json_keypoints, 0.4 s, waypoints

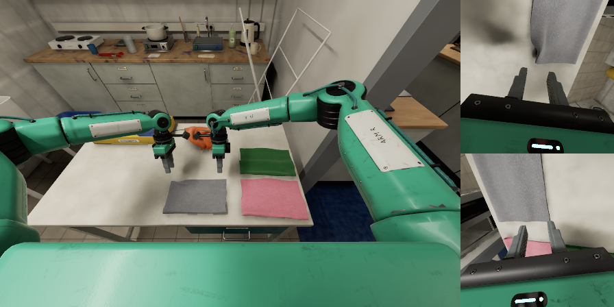R 499 45 951, -42 0 -91, 91 0 -42, 34. L 498 265 951, -42 -1 -91, -91 0 42, 34. Base. Head 0 52. Camera 132 2 1516, 62 0 -79, 0 -100 0
{"right": {"points": [549.5, 45.7, 1059.4, 474.6, 45.3, 961.9, 523.5, 45.5, 939.2]}, "left": {"points": [548.8, 266.7, 1059.4, 473.7, 265.3, 962.0, 522.7, 265.1, 939.2]}, "base": [0.0, 0.0, 0.000], "head": [-0.001, 0.901]}

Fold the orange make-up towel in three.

{"right": {"points": [549.1, 42.0, 1059.5, 474.2, 41.7, 962.0, 523.1, 41.9, 939.3]}, "left": {"points": [549.5, 261.5, 1059.8, 473.4, 261.8, 963.1, 522.3, 261.4, 939.8]}, "base": [0.7, 28.1, 0.002], "head": [0.000, 0.901]}
